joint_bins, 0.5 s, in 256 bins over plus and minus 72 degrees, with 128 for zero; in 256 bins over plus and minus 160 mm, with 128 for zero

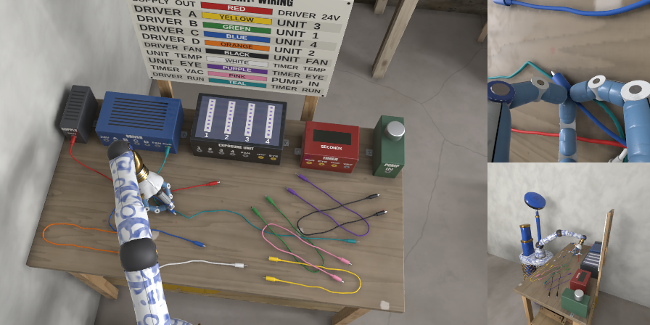R joints -19 51 6 56 -24 103 -35, 546 98 12, -30 -49 -82, 42 70 -58, 5, tips 0 -11 131, 10 5 132, -8 3 132. Torso joints 367. Base. Camera 62 -193 1478, 41 5 -91, 12 -99 0

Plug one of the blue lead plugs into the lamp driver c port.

128 126 128 122 128 135 125 0 128 128 128 128 128 128 128 128 129 128 128 128 128
